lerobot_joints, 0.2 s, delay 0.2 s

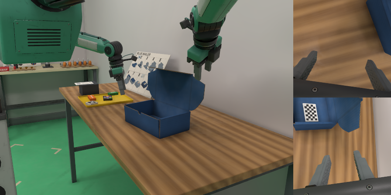R joints 107 74 -123 129 73 -37 -38, 511 -263 270, 43 43 -79, 87 4 49, 44. L joints 60 59 -86 120 57 -69 34, 481 244 118, 18 -10 -98, -53 -85 -1, 93. Torso joints 756. Base. Camera -101 -846 392, 54 81 -25, 83 -55 0
{"right_j1.pos": 106.9, "right_j2.pos": 73.7, "right_j3.pos": -123.3, "right_j4.pos": 128.7, "right_j5.pos": 72.8, "right_j6.pos": -37.1, "right_j7.pos": -38.3, "right_grip.pos": 40, "left_j1.pos": 59.6, "left_j2.pos": 58.6, "left_j3.pos": -86.5, "left_j4.pos": 120.5, "left_j5.pos": 57.5, "left_j6.pos": -69.3, "left_j7.pos": 33.6, "left_grip.pos": 85, "t1.pos": 756.2, "forward.pos": 0.0, "left.pos": 0.0, "turn_left.pos": 0.0}

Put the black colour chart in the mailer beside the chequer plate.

{"right_j1.pos": 106.9, "right_j2.pos": 73.6, "right_j3.pos": -123.3, "right_j4.pos": 128.6, "right_j5.pos": 72.8, "right_j6.pos": -37.0, "right_j7.pos": -38.3, "right_grip.pos": 40, "left_j1.pos": 60.1, "left_j2.pos": 68.5, "left_j3.pos": -86.5, "left_j4.pos": 115.1, "left_j5.pos": 68.4, "left_j6.pos": -61.2, "left_j7.pos": 1.1, "left_grip.pos": 80, "t1.pos": 756.1, "forward.pos": -0.1, "left.pos": -0.1, "turn_left.pos": 0.0}
